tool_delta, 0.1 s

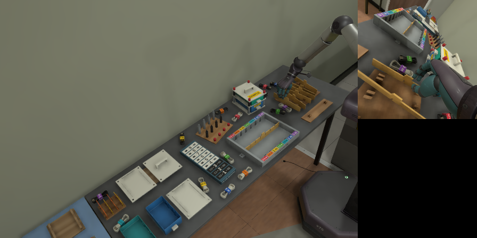R 548 1238 1517, -6 100 -4, -84 -7 -54, 14, tips 15 32 124, 24 62 126, 6 61 125, -10 40 66, -21 39 59. Base. Camera 1298, -8 66 74, 99 12 0

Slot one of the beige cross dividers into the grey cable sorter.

R500499515500500500499t500499500i500500500m500500500r500500500l500500499 B500500500
